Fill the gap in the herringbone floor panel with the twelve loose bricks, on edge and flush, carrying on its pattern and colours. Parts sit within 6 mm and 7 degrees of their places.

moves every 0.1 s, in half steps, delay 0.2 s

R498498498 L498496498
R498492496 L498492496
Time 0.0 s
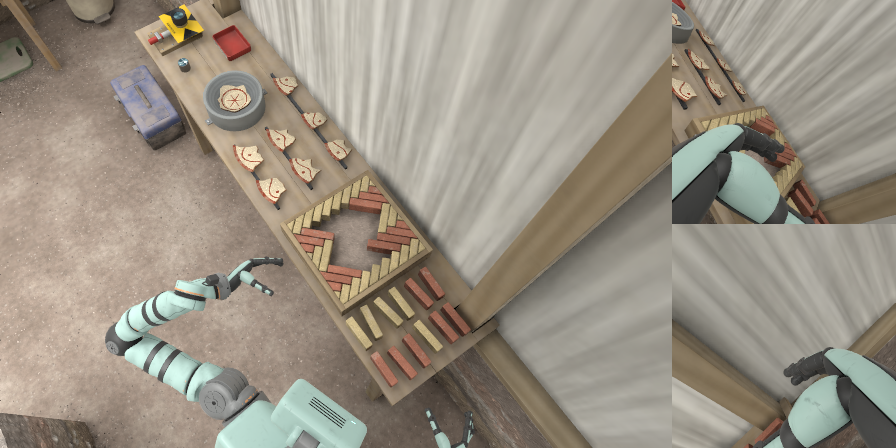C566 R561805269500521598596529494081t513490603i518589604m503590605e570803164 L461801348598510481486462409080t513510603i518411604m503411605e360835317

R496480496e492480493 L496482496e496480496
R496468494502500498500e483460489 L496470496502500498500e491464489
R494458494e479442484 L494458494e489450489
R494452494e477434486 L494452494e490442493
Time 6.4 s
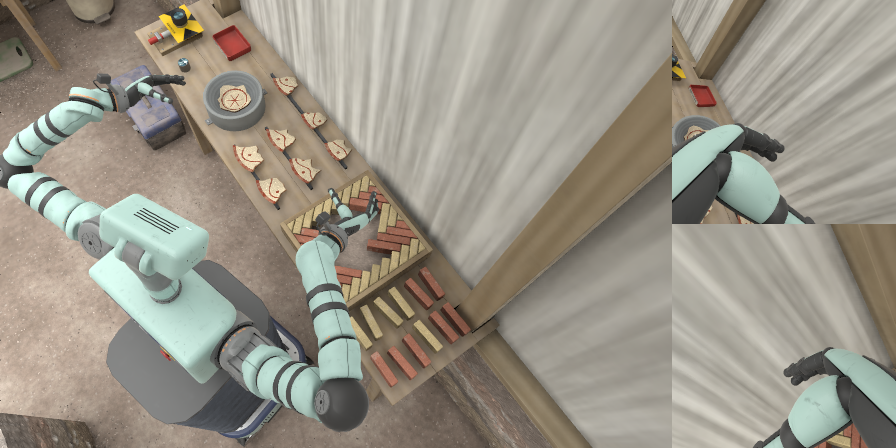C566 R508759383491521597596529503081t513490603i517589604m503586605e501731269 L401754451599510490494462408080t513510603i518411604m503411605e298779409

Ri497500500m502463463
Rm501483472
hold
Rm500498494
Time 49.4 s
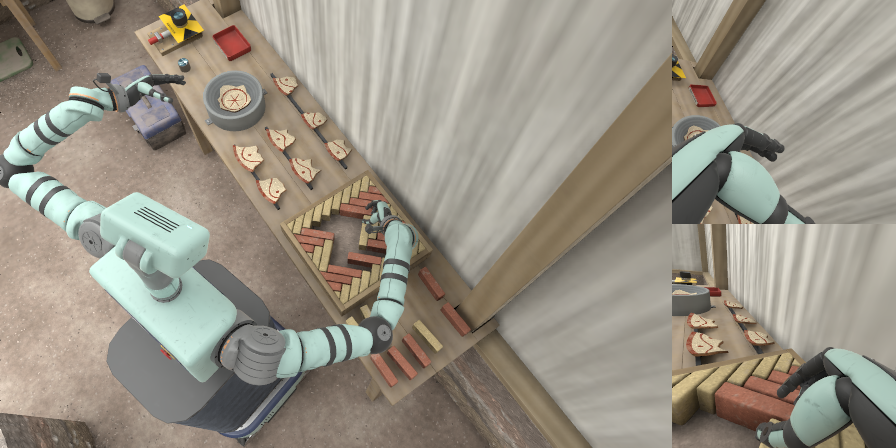C566 R523859414443579521528494596019t512518605i513561606m505537561e522819312 L400754452599510490494462408080t513510603i518411604m503411605e297779409

R565500419512520495500
R565498417512518495500
R565498415512518495500
R563498417513518493500
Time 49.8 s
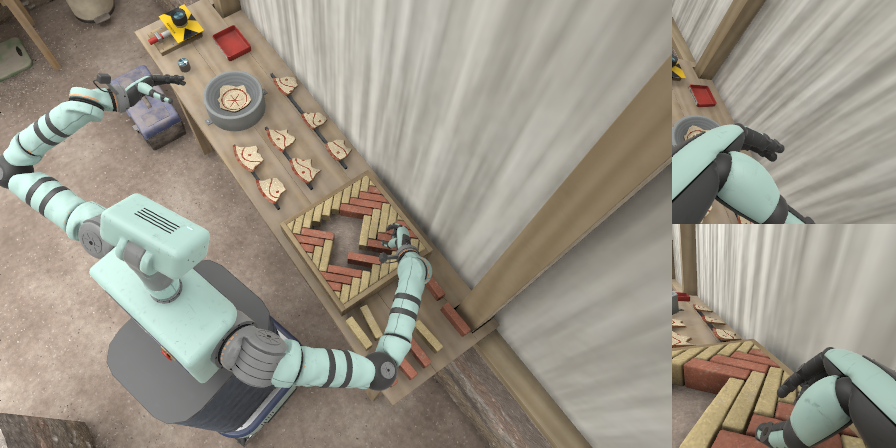C566 R540858394452579539542482589019t512518605i513561606m505537562e523821288 L401754452599510490494462408080t513510603i518411604m503411605e297779409

R563500417511520493500e483502438
R563500419510520495500e480504446
R565498419512520495500e476512454
R563500419513518493500
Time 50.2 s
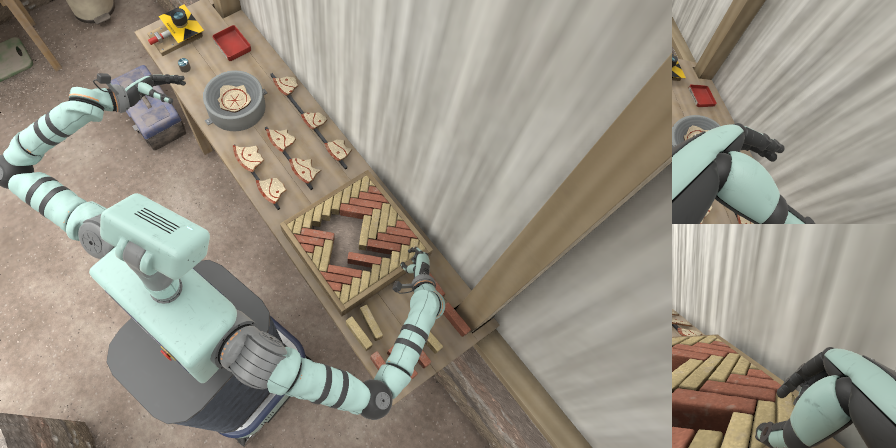C566 R552859378461577550552474581019t512518605i513561606m505537562e520821276 L401754451599510490494462408080t513510603i518411604m503411605e297779409

R563500417513518493500
R563500417512520495500
R563500419510520495500
R562504421511520493500
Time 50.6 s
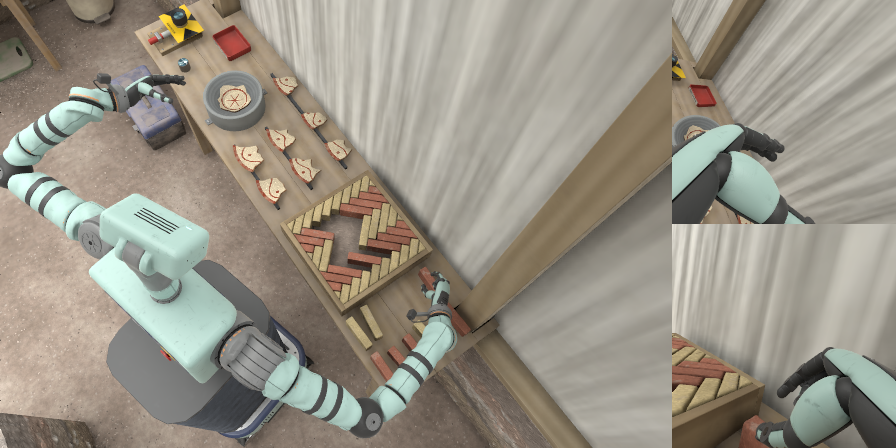C566 R567859361473574562561464570019t512518605i513561606m505537562e514825267 L401754451599510490494462408080t513510603i518411604m503411605e297779409

R560512424513518493500
R547532439510514495500
R531546458506512496500
R516530479
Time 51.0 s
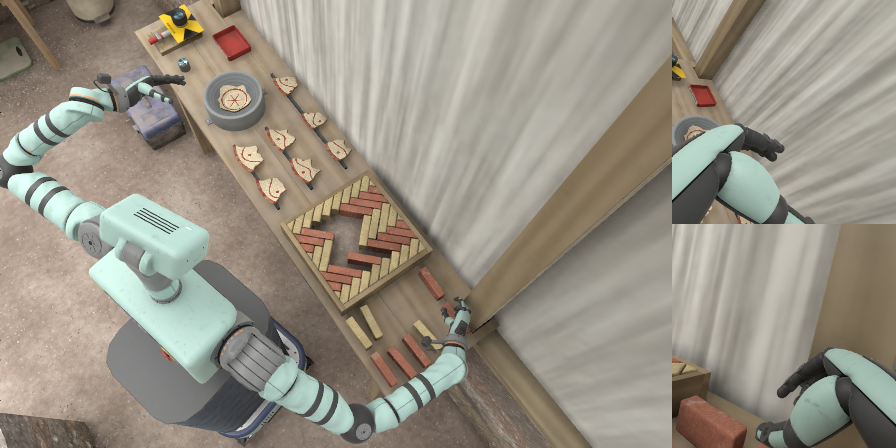C566 R583861341487568572569454556019t512518605i513561606m505537562e509831267 L401754451599510490494462408080t513510603i518411604m503411605e297779409

R504508494
hold
hold
hold
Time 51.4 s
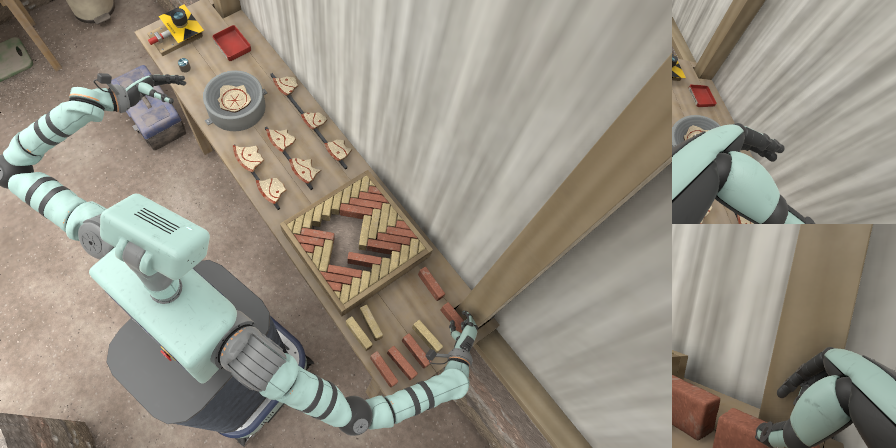C566 R586867338490567574571453552019t512518605i513561606m505537562e509833270 L401754451599510490494462408080t513510603i518411604m503411605e297779409

hold
R496496500
R496496502
hold
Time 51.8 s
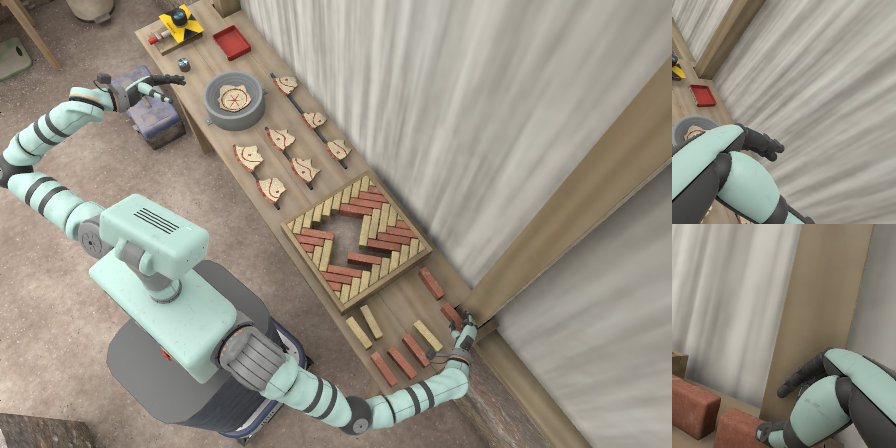C566 R586867338490567574571453552019t512518605i513561606m505537562e508833270 L401754451599510490494462408080t513510603i518411604m503411605e297779409

hold
hold
R502518500
R506536502
R504538504
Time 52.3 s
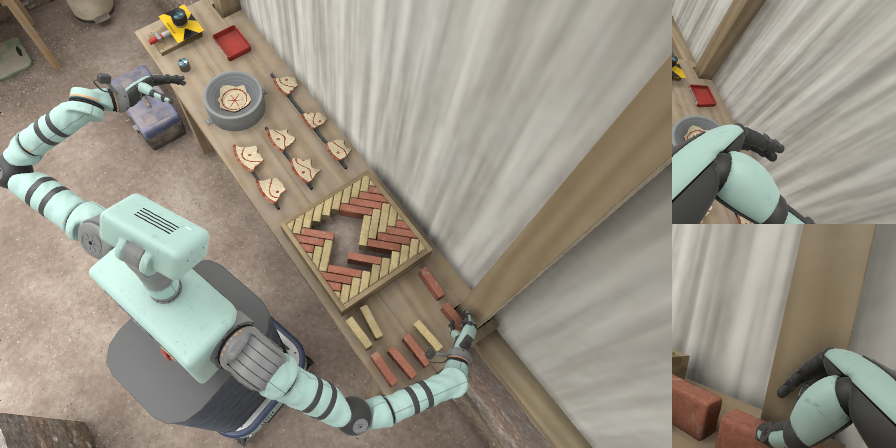C566 R586867338490567574571453552019t512518605i513561606m505537562e508833270 L401754451599510490494462408080t513510603i518411604m503411605e297779409

R500532502
R498516500
hold
R498502498
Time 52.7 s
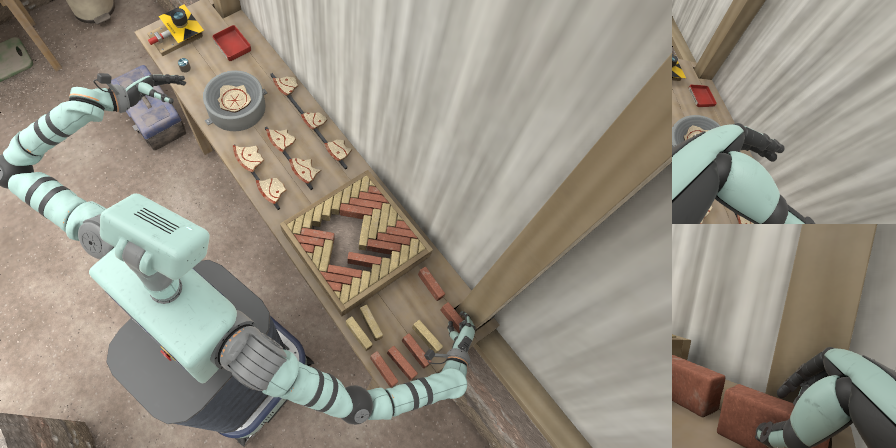C566 R587875339490567574571453552019t512518605i513561606m505537562e509835277 L401754452599510490494462408080t513510603i518411604m503411605e297779409

Rm500499501
Rt500504500i500496500
R498504498500500502500t500506500i500494500
R498506498t500506500i500494500
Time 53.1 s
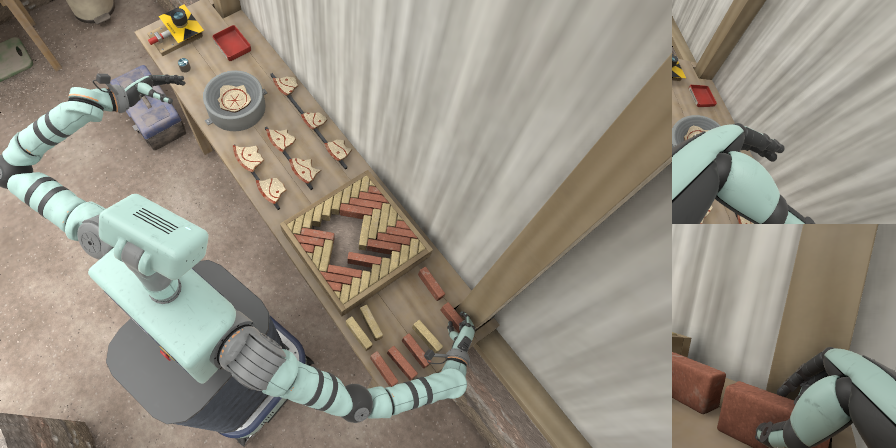C566 R587875339491567574571452552018t512518605i513561606m505537562e510835277 L400754451599510490494462408080t513510603i518411604m503411605e297779409

R498508498t500502500i500498500
Rt501506499i501495499m500499500
Rt501510497i501491497m500500498
hold
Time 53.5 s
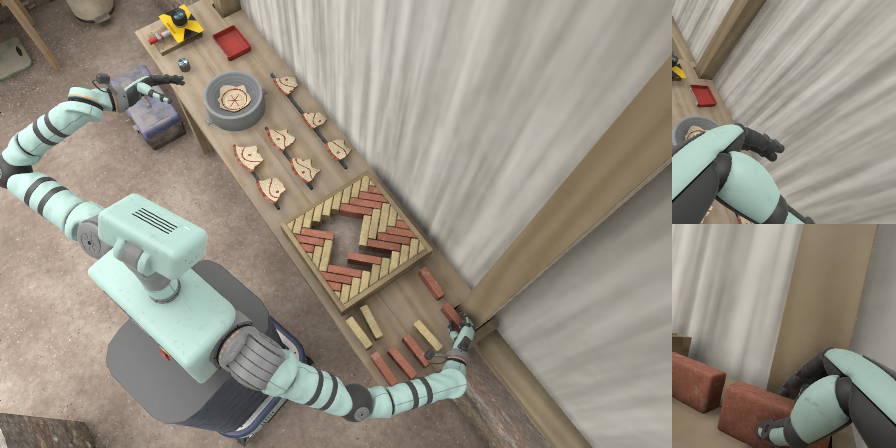C566 R586875339490567574571453552015t512520605i512558606m505537562e510835278 L400754451599510490494462408080t513510603i518411604m503411605e297779409

R500506498t500511498i501490498m500500498
Rt500510498m500500498
Rm500500498
R500500496m500500498
R498476496
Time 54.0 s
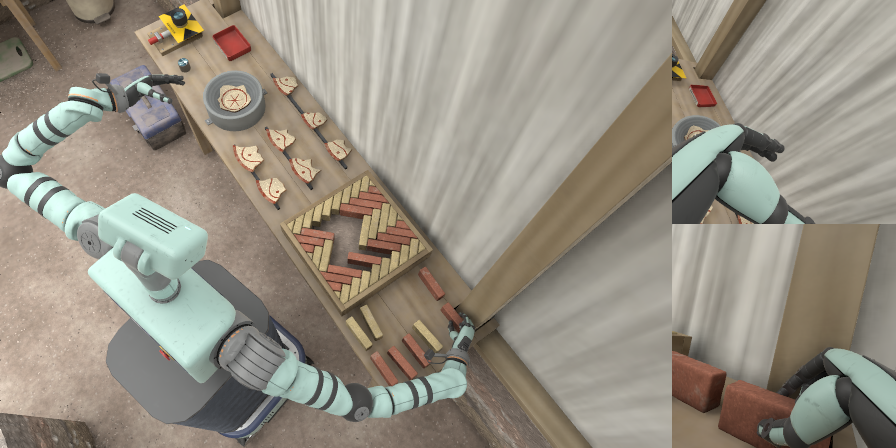C566 R586875339490567573571453553014t513521605i512557606m505539559e510835278 L400754452599510490494462408080t513510603i518411604m503411605e297779409

R496444498m500500498
R492414501
R479402506t502510498m500500498
R453420530502494500500
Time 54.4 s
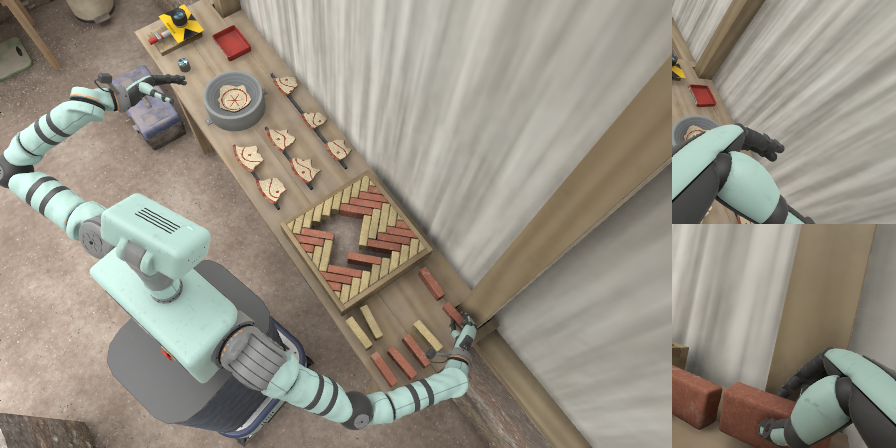C566 R586866339490567573571454552014t511521605i513556606m505539557e509833270 L401754451599510490494462408080t513510603i518411604m503411605e297779409

R432450553502486500500m500500498
R423476566502482500500
R420490570502478500500
R420496570500478500500m500499498
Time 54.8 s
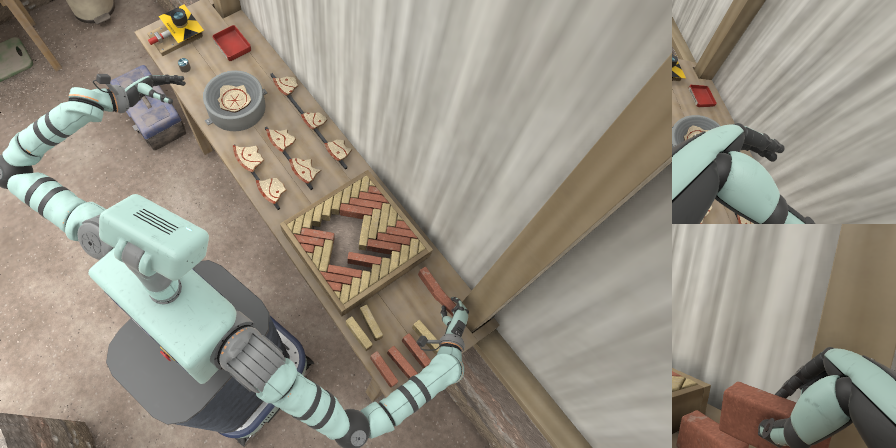C566 R575854347485567573568453557014t512521605i513555606m505539555e507830262 L401754451599510490494462408080t513510603i518411604m503411605e297779409

R420496568500478500500
R420496568502478500500
R420496568502478500500
R420496570500476500500e512504527
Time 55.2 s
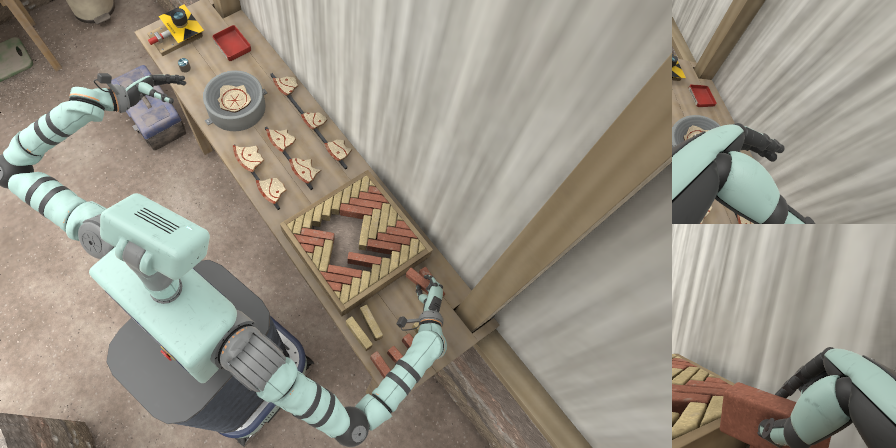C566 R558854362474567569558453567013t512521605i513555606m505538553e506832264 L401754452599510490494462408080t513510603i518411604m503411605e297779409

R420498570500476500500e516502531
R420496568500478500500
R420494568500478500500
R420494568500478500500
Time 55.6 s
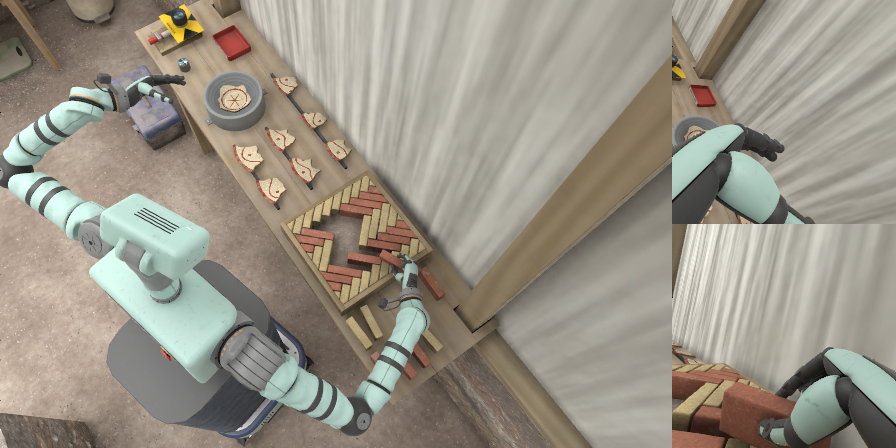C566 R540854378463567564546453575013t512521605i513555606m506538553e509833270 L401754452599510490494462408080t513510603i518411604m503411605e298779409

R420496568500478500500
R420496570500478500500
R420496570500478500500
R422496568502480500500
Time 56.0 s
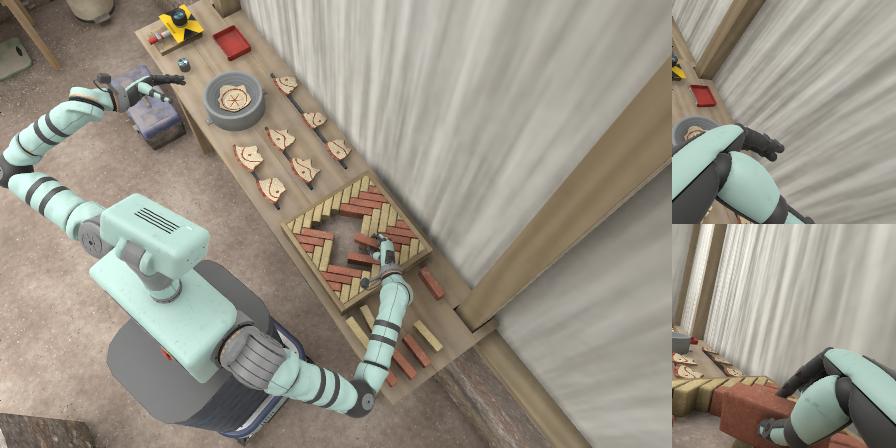C566 R520854395451567556531454583013t512521605i513555606m506538553e511836283 L401754451599510490494462408080t513510603i518411604m503411605e297779409

R425498566502480500500
R433506557500482500500
R447512542500488500500
R470508522500494500500
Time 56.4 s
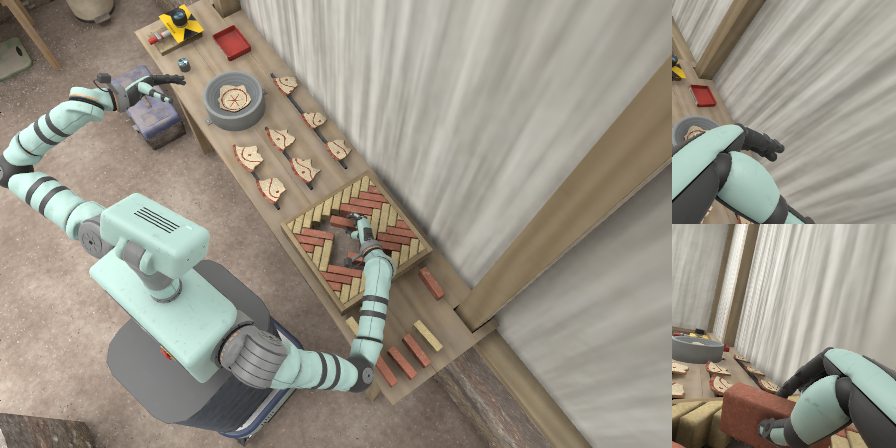C566 R504855410443567548519453586013t512521605i513555606m506538553e510838298 L401754452599510490494462408080t513510603i518411604m503411605e297779409

R492500505
hold
hold
hold
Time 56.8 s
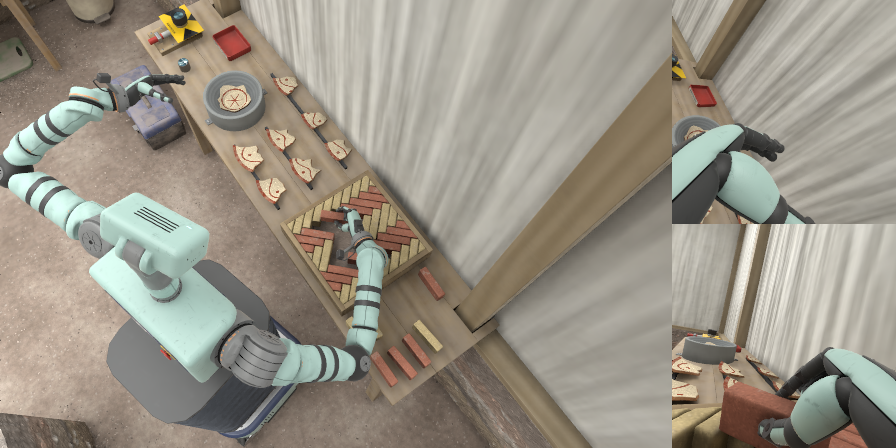C566 R500857413442567547516453587013t512521605i513555606m505538553e509839302 L400754452599510490494462408080t513510603i518411604m503411605e297779409

hold
R502496496
hold
hold
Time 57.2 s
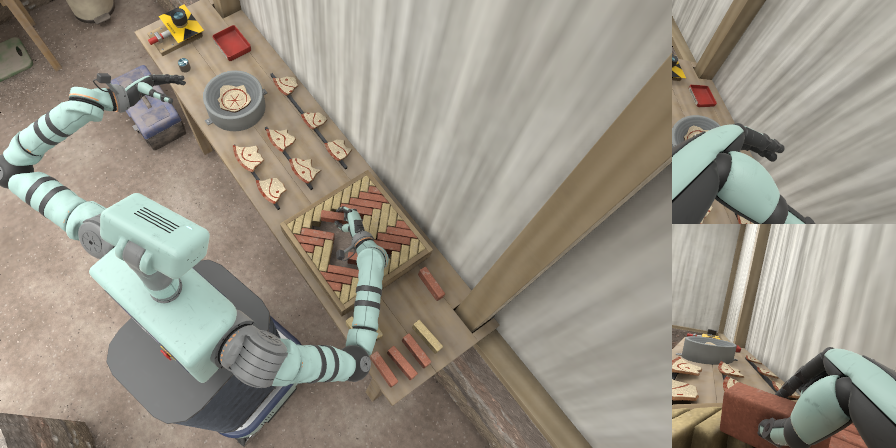C566 R500857413442567547516453587013t512521605i513555606m506538553e509839301 L401754452599510490494462408080t513510603i518411604m503411605e297779409

R500498496
hold
hold
R500508498500498502500
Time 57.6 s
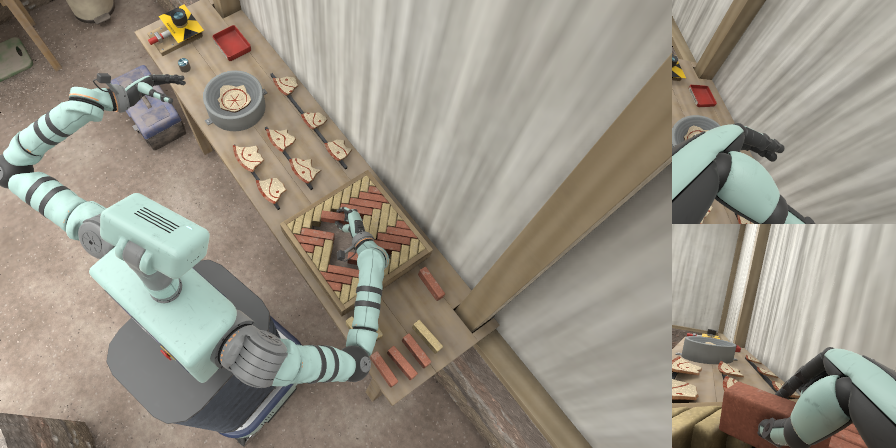C566 R500857413442567547516453587013t512521605i513555606m505538553e509839301 L401754452599510490494462408080t513510603i518411604m503411605e297779409

R500524498500496504500
R498536500
R496540502
R498536502
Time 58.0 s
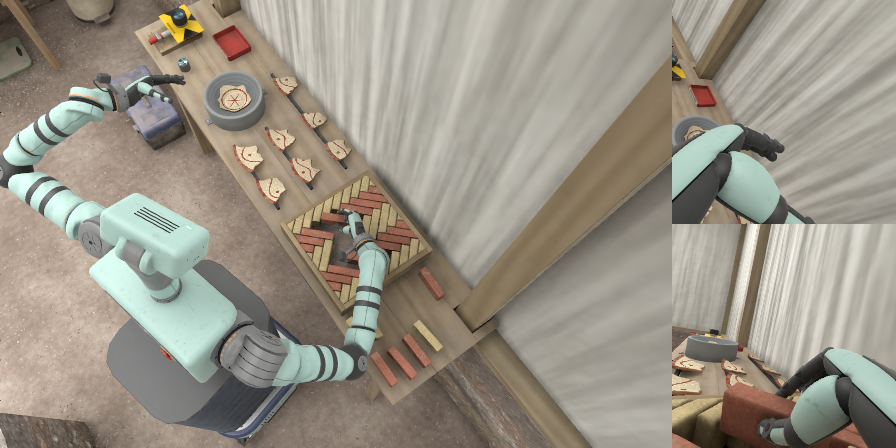C566 R500861413440566546515454587013t512521605i513555606m506538553e507841302 L401754452599510490494462408080t513510603i518411604m503411605e297779409

R498528500
R498518500
R498510500
R500502498
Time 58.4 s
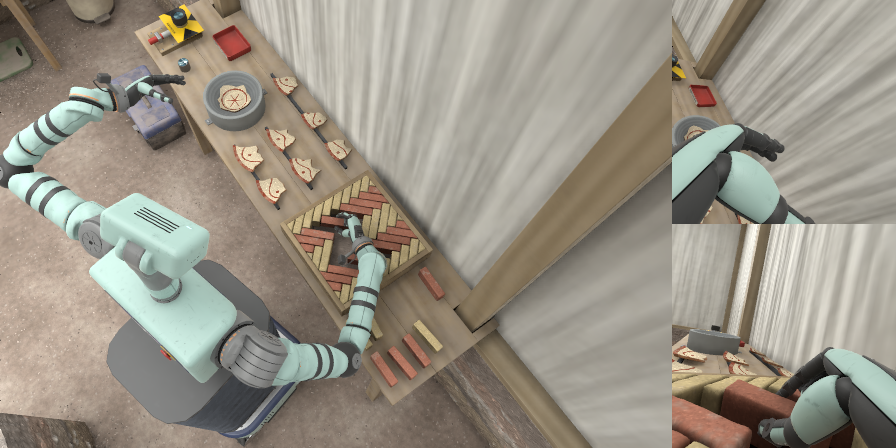C566 R500869414440566546515454587013t512521605i513555606m505538553e503844305 L401754452599510490494462408080t513510603i518411604m503411605e297779409

hold
hold
R500502498t501507498i501493498
Rt500502500i500498500
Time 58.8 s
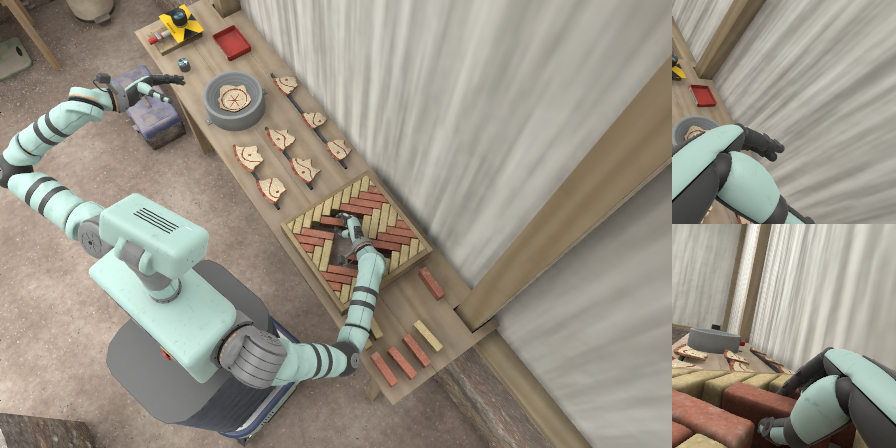C566 R499869414440566546516454587013t513522605i513556606m505538553e502844305 L400754452599510490494462408080t513510603i518411604m503411605e297779409

Rt500499500i500499500
Rt499498500i500501500
Rt499497500
Rt499497500i500502499
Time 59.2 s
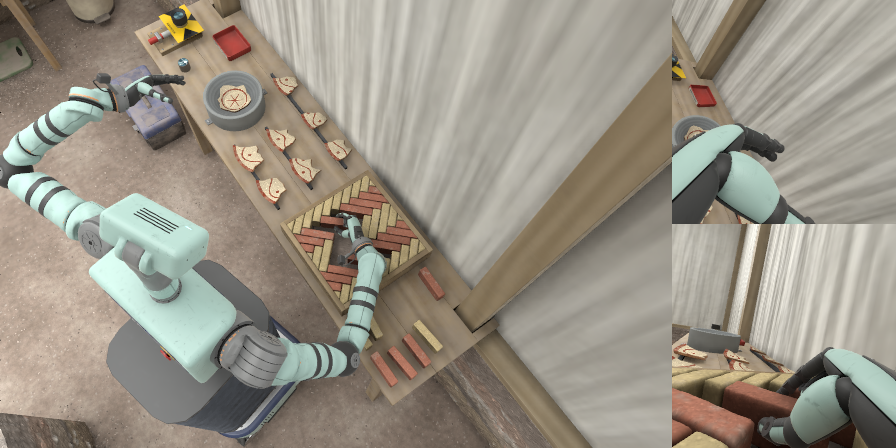C566 R500870414440566546516454587014t513521605i513558606m505538553e502844305 L400754452599510490494462408080t513510603i518411604m503411605e298779409

Rt500494500i500505499m500500501
Rt500494500i500507499m500499504
Rm500498506
Ri500503500m500499506
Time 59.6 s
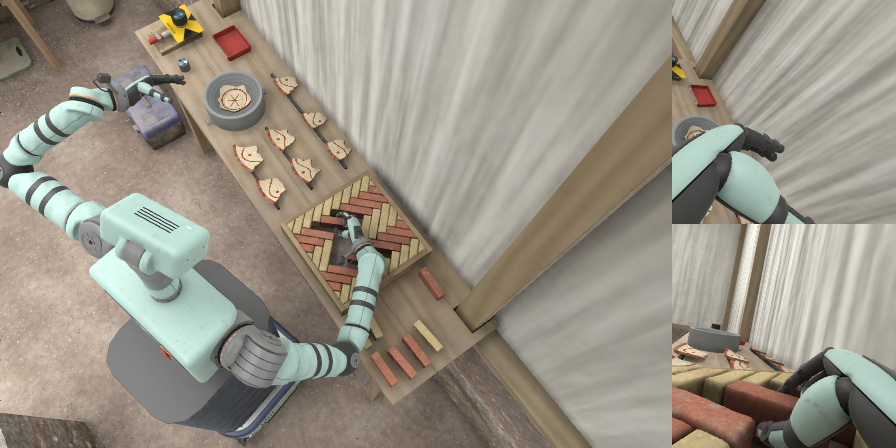C566 R499870414440566545516454587020t513517605i512562605m505538553e502845305 L400754452599510490494462408080t513510603i518411604m503411605e297779409

R500494498i500500501m500500503
R498484498i500499500m500500503
R502470498m500500504
R515458489498504502500i500499500
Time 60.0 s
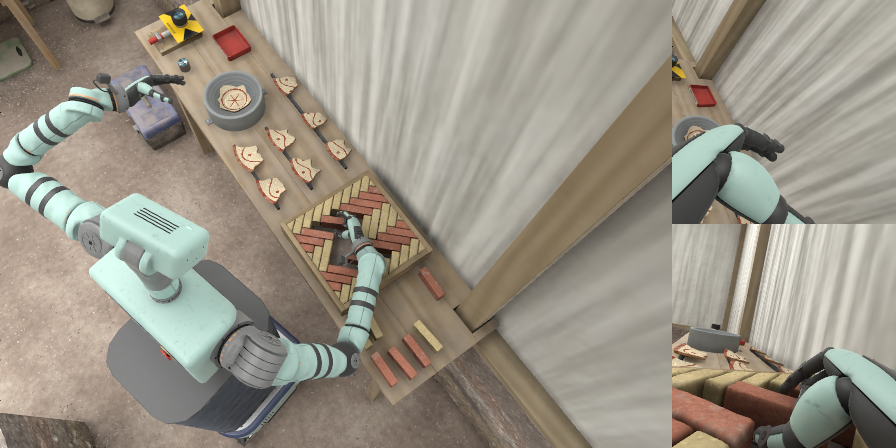C566 R499869414440566546515454587025t513514604i512566606m505536560e503844305 L400754452599510490494462408080t513510603i518411604m503411605e297779409

R530452476494512504500
R553462460491520507500e540466451
R574476448489524509500
R583488442487526509500
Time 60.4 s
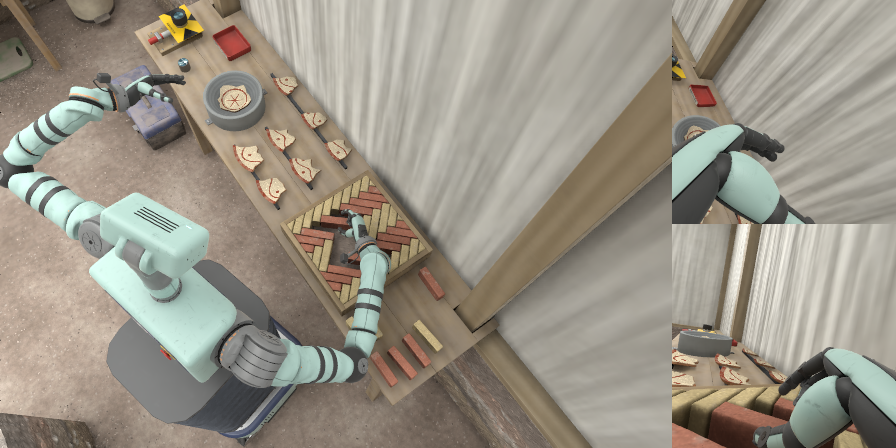C566 R504861411442567547522457588024t513514604i513565605m506536563e507841301 L400754452599510490494462408080t513510603i518411604m503411605e297779409

R583494442487528509500
R583498442485528507500
R583498442485526507500
R583496442487526509500
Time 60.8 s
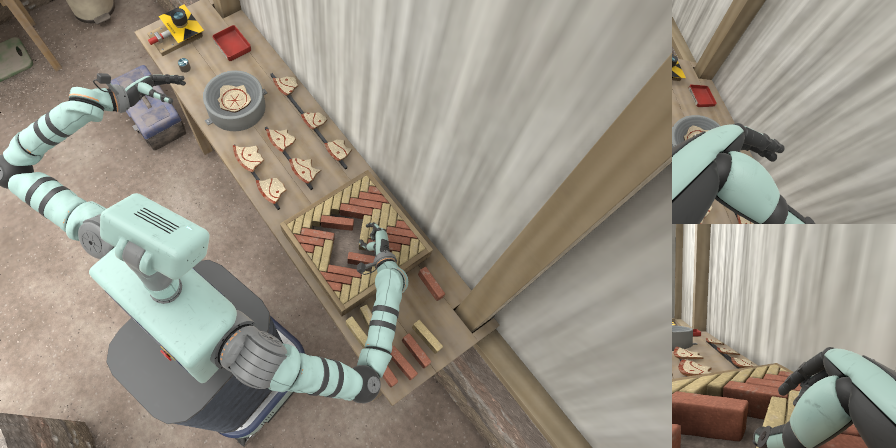C566 R525859397449568552545470584024t513514604i513565605m505536563e516831285 L401754451599510490494462408080t513510603i518411604m503411605e297779409

R583496442487528509500
R583498444485528507500
R583498444485528507500
R583498442485528507500
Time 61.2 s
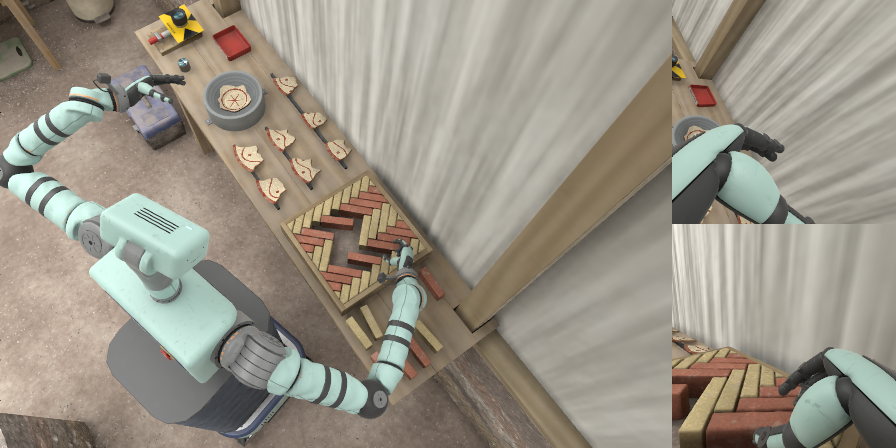C566 R544859385455571555563481576024t513514604i513565605m505536563e519823277 L401754451599510490494462408080t513510603i518411604m503411605e297779409

R583500442485526509500
R581506444485526509500
R576516448487526507500
R557534460490522505500
